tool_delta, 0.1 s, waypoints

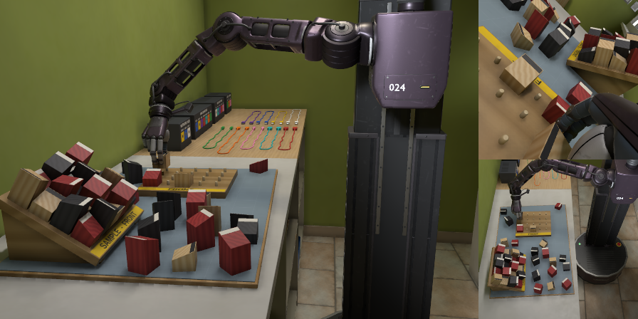R -226 316 1233, 0 100 0, -14 0 -99, 34, tips 12 16 104, 19 62 105, 5 63 105, -8 35 47, -18 35 43. Base. Camera 393, -1 25 97, 100 2 0

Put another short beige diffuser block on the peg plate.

R501502519500500500486t504531490i498483496m500485495r500500500l501499501 B500500500
